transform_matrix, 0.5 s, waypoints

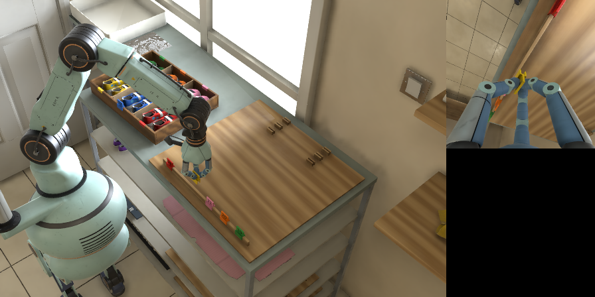R -382 -322 926, 1 0 -100, 0 -100 0, 1, tips 0 -10 145, 5 4 143, -4 7 146. Base. Camera -1265 309 2144, 54 -45 -71, -63 -77 1
matrix: 1.000 0.003 0.012 -0.382 0.003 -1.000 0.004 -0.322 0.012 -0.004 -1.000 0.926; gripper: 0.001; thumb: 0.000 -0.010 0.145; index: 0.005 0.004 0.143; middle: -0.004 0.007 0.146
base: 0.000 0.000 0.000

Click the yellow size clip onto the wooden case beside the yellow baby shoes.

matrix: 1.000 0.020 -0.012 -0.200 0.020 -1.000 -0.016 -0.323 -0.012 0.015 -1.000 0.941; gripper: 0.027; thumb: 0.000 0.014 0.130; index: -0.020 -0.012 0.121; middle: 0.023 -0.013 0.118
